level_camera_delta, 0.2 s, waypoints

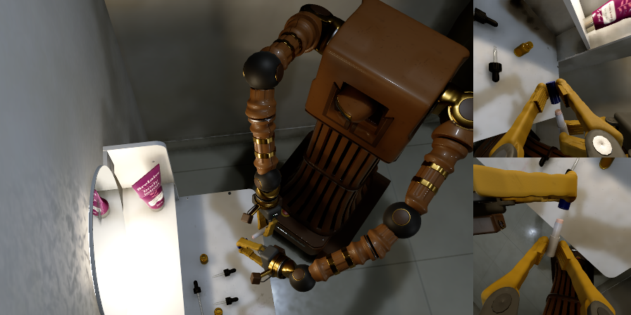R 118 1355 412, 3 92 -38, -51 34 79, 14. L 53 1356 357, -73 44 52, -23 -88 41, 15. Camera 1475, 2 90 43, 100 -2 0

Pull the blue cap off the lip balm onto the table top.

R496501504500501500486 L502500498498500500485
